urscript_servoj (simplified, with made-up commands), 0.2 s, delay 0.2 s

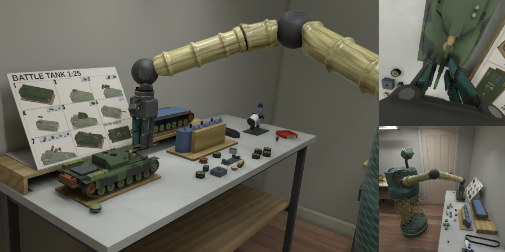R joints 114 25 49 77 -60 -68 -48, 898 -164 116, 0 -1 -100, 100 -7 0, 24. Torso joints 626. Camera 119 772 512, 52 -81 -26, -83 -55 7
servoj([1.9958, 0.4309, 0.8485, 1.3402, -1.0443, -1.1906, -0.8351])
rq_move(201)
set_torso([0.626])

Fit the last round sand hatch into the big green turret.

servoj([2.0971, 0.5663, 0.7876, 1.5237, -1.0695, -1.1603, -0.7748])
rq_move(187)
